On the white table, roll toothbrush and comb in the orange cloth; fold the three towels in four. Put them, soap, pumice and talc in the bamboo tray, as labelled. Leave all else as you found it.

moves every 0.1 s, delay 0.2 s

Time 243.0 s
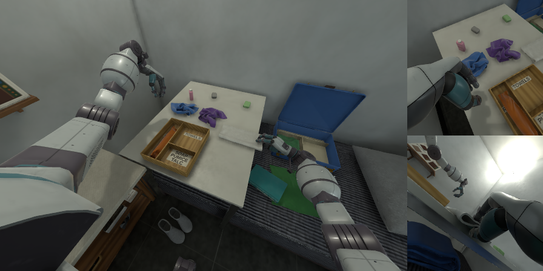C549 R589672383436548560453414519004t521544654i530570656m506567655e608629252 L430619437508585449451458423022t521463653i530421655m506420654e405588338 E522549

Rt501514495i499487496m500495497
Rt503526490i499479493m501491494
Rt504535486i499475490m501489493
hold
hold
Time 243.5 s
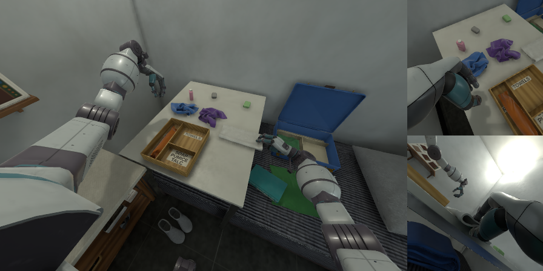C549 R589672383436548560453414519001t521545654i530568655m506565655e608629252 L430619437508585449451458423022t521463653i530421655m506420654e405588338 E522549

hold
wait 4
R501492500499500498500
R502482500498500496500
R502475499498500495500
R499474499498500494500
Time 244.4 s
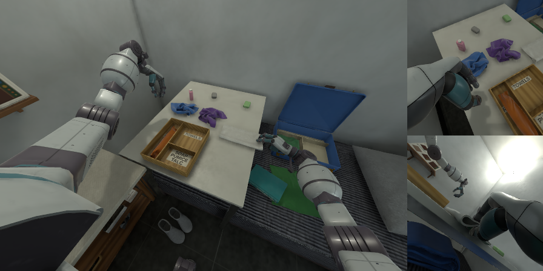C549 R590669383437550559451415520000t521546654i529568655m505565655e610629248 L430619437508585448451458423022t521463653i530421655m506420654e405588338 E522549

R496472501497500493500e521491485
R492470503496500492500
R488467504496500491500
R485467504496500490500 L500501500
R485466505496500489500
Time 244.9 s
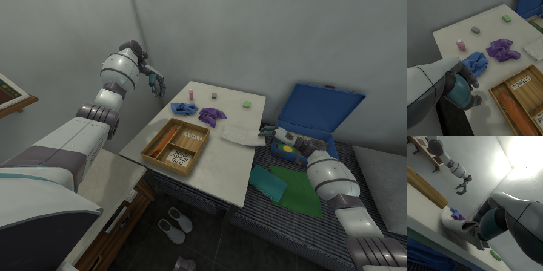C549 R587654384445562556440424525000t521546654i529568655m505564655e621624242 L429619437508585448451458423022t521463653i530421655m506420654e405588338 E522549

R484466506496500489500e523473503
R483467506495500489500e523471507
R482467506495500490500e520470510
R480470506496500490500
R478468507496500490500
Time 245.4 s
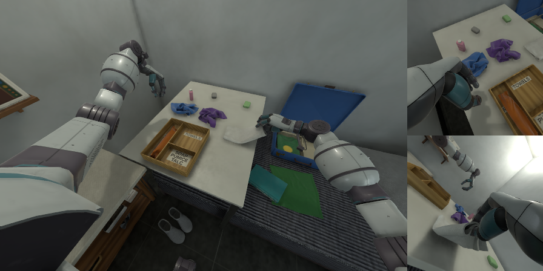C549 R579638387460577550426441531000t521546654i529568655m505564654e632611244 L430619437508585448451458423022t521463653i530421655m506420654e405588338 E522549

R476470506496500490500
R475471507496499490500
R474471508496499491500
R473471508496500491500e503467525
R473472507496500491500
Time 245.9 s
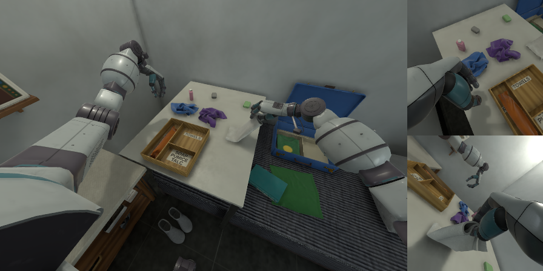C549 R567623390474586544416457534000t521546654i529567655m505563654e637596254 L430619437508585448451458423022t521463653i530421655m506420654e405588338 E522549

R473471507496500490500
R472474506496500491500
R471474506496500492500
R471476504496500492500
R469477502497500493500e490474525
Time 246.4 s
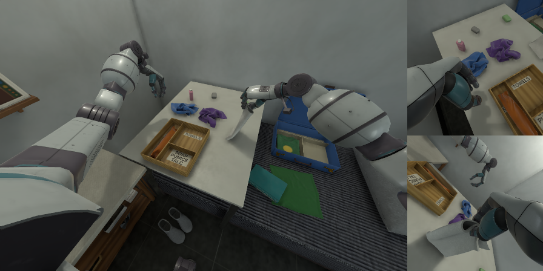C549 R553609393489592538411474537000t522545654i529567655m505563654e635580268 L430619437508585448451458423022t521463653i530421655m506420654e405588338 E522549

R468478500498500494500
R467480498498500494500
R466481498498500495500m501491496
R466482497497500495500
R466484497497500495500
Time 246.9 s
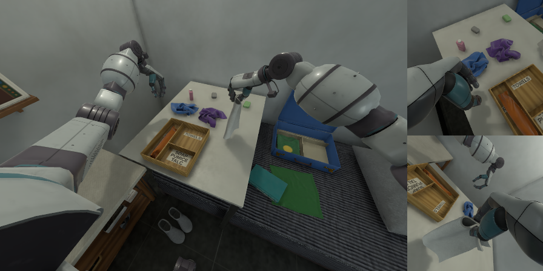C549 R538599393500594534409486538000t522545654i529567655m505563654e630571277 L430619437508585449451458423022t521463653i530421655m506420654e405588338 E522549

R466485497498500496500
R465489497499500497500e483485518
R465491497499500497500
R465494498499500497500
R465497498
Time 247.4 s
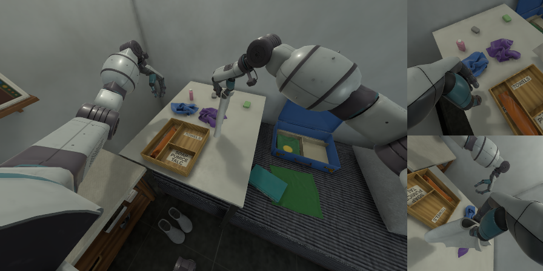C549 R520592392507595531408494538000t522545654i529567655m505563654e621563288 L430619437508585448451458423022t521463653i530421655m506420654e405588338 E522549

R465499498499500499500
R465499498
R465499498500500499500
R465500497e479493514
R465500498500500499500
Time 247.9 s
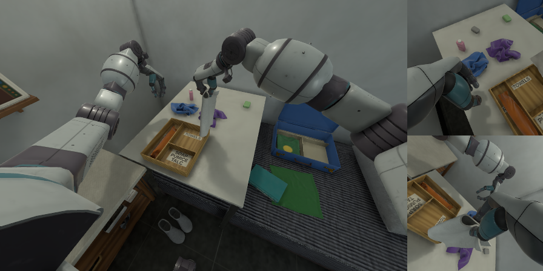C549 R502590390509595529408497539000t522545654i529567655m505562654e609559297 L430619437508585449451458423022t521463653i530421655m506420654e405588338 E522549

R466500498
R468501499500500499500
R470501500500500499500
R473501501
R475502501
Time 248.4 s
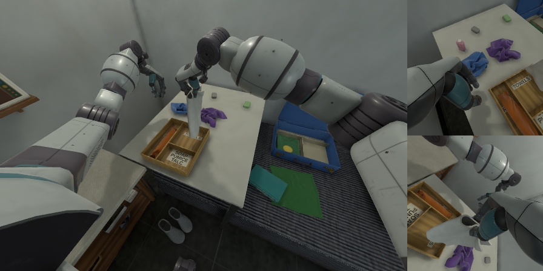C549 R484591389511595529408499539000t522545654i529567655m505562654e597557304 L430619437508585449451458423022t521463653i530421655m506420654e405588338 E522549

R478502502500500499500
R480502503
R481502504e484497506
R482503504e486498505
R482503503e485499505
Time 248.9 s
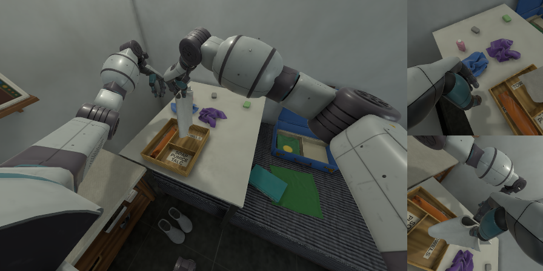C549 R472592390513595528408501539000t522545654i529567655m505562654e586557309 L430619437508585449451458423022t521463653i530421655m506420654e405588338 E522549

R484503503e486500504
R489501502
hold
hold
hold
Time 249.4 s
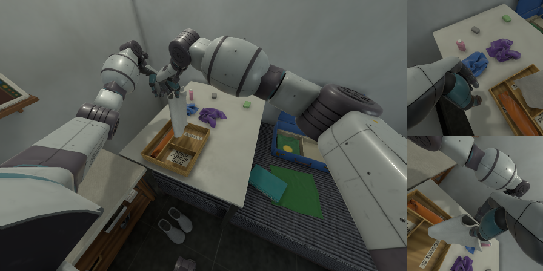C549 R464593392513595528408501539000t522545654i529567655m505562654e579556311 L430619437508585449451458423022t521463653i530421655m506420654e406588338 E522549

hold
hold
hold
hold
R500500500
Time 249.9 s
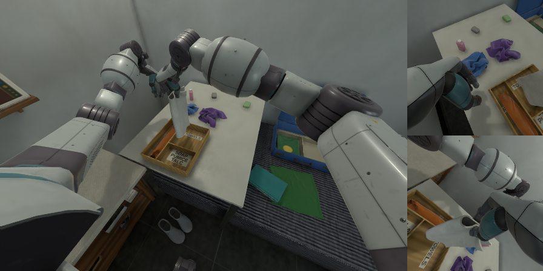C549 R464593392512595529408501538000t522545654i529567655m505562654e579556311 L430619437508585449451458423022t521463653i530421655m506420654e405588338 E522549

hold
hold
hold
hold
hold
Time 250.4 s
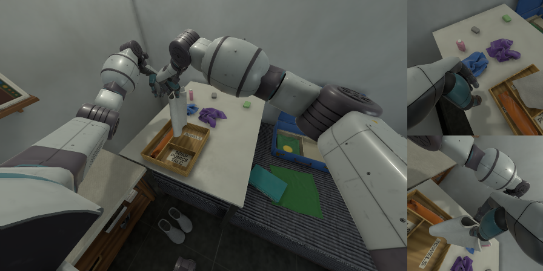C549 R464593392512595529408500538000t522545654i529567655m505562654e579556311 L430619437508585449451458423022t521463653i530421655m506420654e405588338 E522549

hold
hold
hold
hold
hold
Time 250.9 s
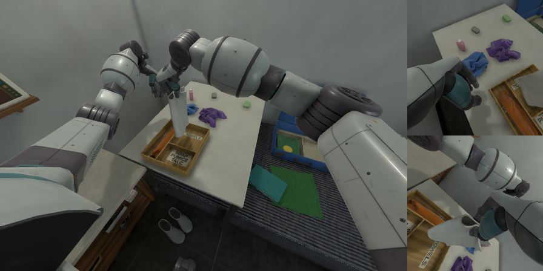C549 R464593392512595529408500538000t522545654i529567655m505562654e579556311 L430619437508585449451458423022t521463653i530421655m506420654e405588338 E522549

hold
hold
hold
hold
hold
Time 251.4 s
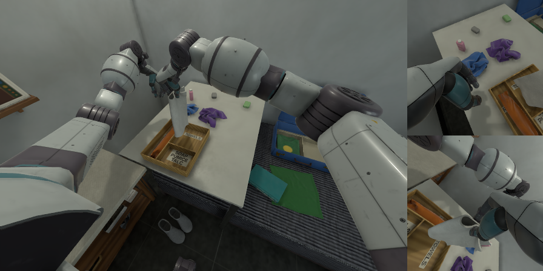C549 R464593392512595529408500538000t522545654i529567655m505562654e579556311 L430619437508585449451458423022t521463653i530421655m506420654e405588338 E522549

hold
hold
hold
hold
hold
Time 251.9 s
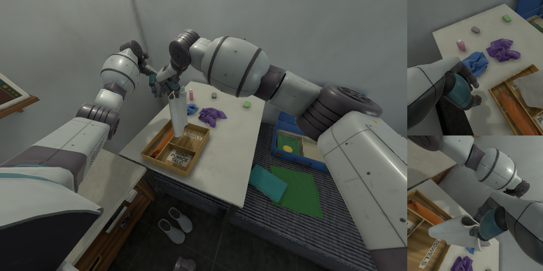C549 R464593392512595529408500538000t522545654i529567655m505562654e579556311 L430619437508585449451458423022t521463653i530421655m506420654e405588338 E522549

hold
hold
hold
hold
hold
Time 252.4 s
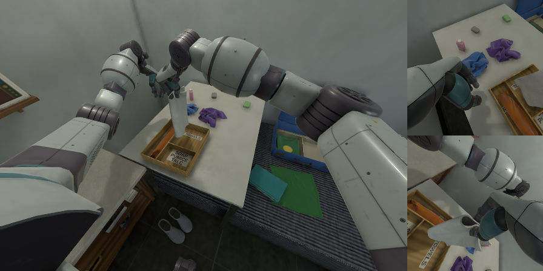C549 R464593392512595529408500538000t522545654i529567655m505562654e579556311 L430619437508585449451458423022t521463653i530421655m506420654e405588338 E522549

hold
hold
hold
R499509500
R498518500
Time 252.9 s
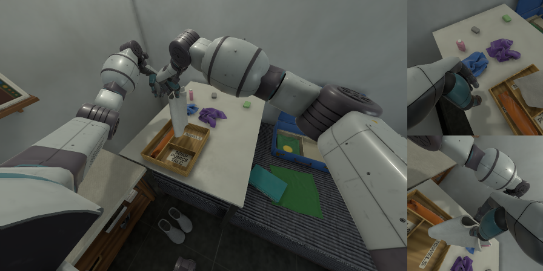C549 R464593392512595529408500538000t522545654i529567655m505562654e579556311 L430619437508585449451458423022t521463653i530421655m506420654e405588338 E522549

R497524499
R497522499
R498522499
R499520499
R502517498500500501500
